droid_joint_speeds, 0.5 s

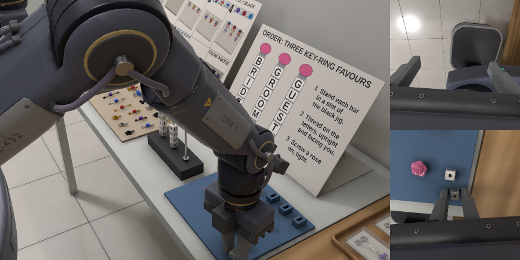R joints 4 49 1 93 -32 41 3, 510 -222 24, 0 0 -100, 31 -95 0, 20. L joints -15 -10 -2 132 -22 64 24, 262 216 230, 0 0 -100, 0 -100 0, 110. Torso joints 530. Base. Camera 230 -654 615, 35 75 -56, 91 -42 0

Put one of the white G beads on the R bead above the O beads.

[0.00, 0.01, 0.00, -0.01, 0.00, 0.00, 0.00, 0.93, 0.00, 0.00, 0.00, 0.00, 0.00, 0.00, 0.00, 0.00, 0.000, 0.000, 0.000, 0.000]
